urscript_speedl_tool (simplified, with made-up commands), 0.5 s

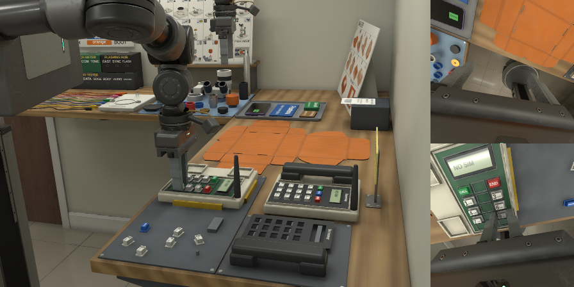R -92 395 950, 0 100 0, -30 0 -95, 20. L 26 211 1456, 0 100 0, -15 0 -99, 110. Base. Camera 1240, -1 31 95, 100 5 0

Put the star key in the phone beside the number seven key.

right: speedl(in_tool([0.023, 0.084, -0.038, 0.00, 0.00, 0.00]), a=5)
right: rq_move(199)
left: speedl(in_tool([0.000, 0.000, 0.000, 0.00, 0.00, 0.00]), a=5)
left: rq_move(0)
set_base([0.000, 0.000, 0.000])
